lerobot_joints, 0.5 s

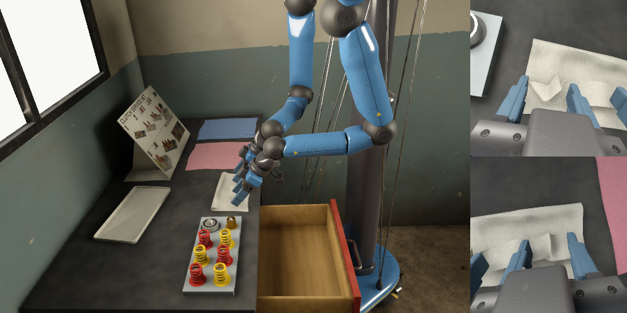R joints -58 -5 99 -35 -80 70, 387 34 833, 60 -11 -79, -17 -98 0, 54. L joints -6 -27 116 2 -52 -4, 403 172 834, 61 -10 -79, -17 -99 0, 58. Torso joints 725. Base. Camera 434 1205 1545, -3 -88 -48, -99 9 -9
{"right_j1.pos": -57.9, "right_j2.pos": -5.2, "right_j3.pos": 99.2, "right_j4.pos": -35.3, "right_j5.pos": -80.1, "right_j6.pos": 69.8, "right_grip.pos": 57, "left_j1.pos": -6.5, "left_j2.pos": -26.6, "left_j3.pos": 116.3, "left_j4.pos": 2.4, "left_j5.pos": -51.8, "left_j6.pos": -3.9, "left_grip.pos": 62, "t1.pos": 724.9, "forward.pos": 0.0, "left.pos": 0.0, "turn_left.pos": 0.0}

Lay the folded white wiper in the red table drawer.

{"right_j1.pos": -58.0, "right_j2.pos": -5.2, "right_j3.pos": 100.4, "right_j4.pos": -34.3, "right_j5.pos": -81.5, "right_j6.pos": 69.0, "right_grip.pos": 62, "left_j1.pos": -6.6, "left_j2.pos": -26.4, "left_j3.pos": 117.8, "left_j4.pos": 1.9, "left_j5.pos": -55.0, "left_j6.pos": -3.6, "left_grip.pos": 62, "t1.pos": 724.9, "forward.pos": 0.1, "left.pos": -0.2, "turn_left.pos": 0.0}
